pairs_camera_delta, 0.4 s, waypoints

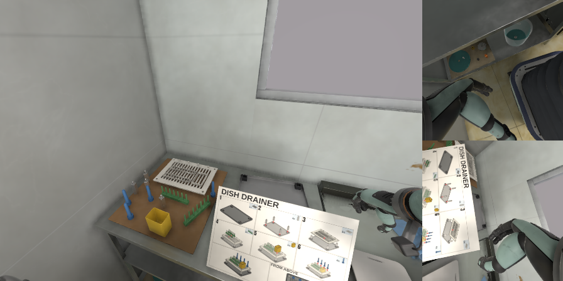R 381 186 398, 35 78 52, -16 -50 85, 38, tips 13 15 104, 18 65 105, 4 66 105. L -203 788 587, 13 97 -21, -4 -21 -98, 81, tips 13 10 103, 18 -89 104, 3 -90 105. Base. Head 25 29. Camera 1513, -2 -86 -51

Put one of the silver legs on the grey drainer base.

R: position x=-2 y=-1 z=+1 rotation rx=+0.0 ry=-0.1 rz=-0.2 grip=+2 thumb thumb_x=+0 thumb_y=-2 thumb_z=+0 index index_x=+0 index_y=+1 index_z=+0 middle middle_x=+0 middle_y=+1 middle_z=+0 | L: position x=-1 y=+0 z=+0 rotation rx=-0.1 ry=+0.1 rz=-0.2 thumb thumb_x=+0 thumb_y=+0 thumb_z=+0 | base forward=-3 left=+30 turn_left=+8.4
